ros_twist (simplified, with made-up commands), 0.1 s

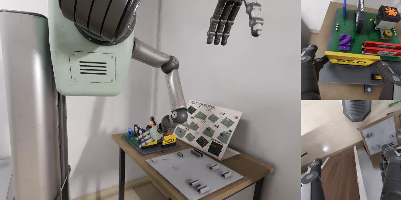R 385 -144 574, 0 0 -100, 0 100 0, 126, tips 0 -75 145, 23 74 147, 0 74 147, -23 74 147. L 318 427 60, -22 71 -67, 94 35 6, 95, tips 0 59 146, 23 -78 145, 0 -54 147, -23 -77 145. Base. Camera 91 -561 482, 21 96 -18, 98 -20 5

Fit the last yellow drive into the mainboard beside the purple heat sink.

right_twist: {linear: {x: 0.000, y: 0.000, z: 0.000}, angular: {x: 0.00, y: 0.00, z: 0.00}}
right_gripper: {position: 0.126}
right_thumb: {thumb_x: 0.000, thumb_y: 0.000, thumb_z: 0.000}
right_index: {index_x: 0.000, index_y: 0.000, index_z: 0.000}
right_middle: {middle_x: 0.000, middle_y: 0.000, middle_z: 0.000}
right_ring: {ring_x: 0.000, ring_y: 0.000, ring_z: 0.000}
left_twist: {linear: {x: 0.003, y: 0.010, z: -0.023}, angular: {x: 0.00, y: 0.00, z: 0.00}}
left_gripper: {position: 0.080}
left_thumb: {thumb_x: 0.000, thumb_y: 0.000, thumb_z: 0.000}
left_index: {index_x: 0.000, index_y: 0.000, index_z: 0.000}
left_middle: {middle_x: 0.000, middle_y: 0.000, middle_z: 0.000}
left_ring: {ring_x: 0.000, ring_y: 0.000, ring_z: 0.000}
cmd_vel: {linear: {x: 0.000, y: 0.000}, angular: {z: 0.00}}
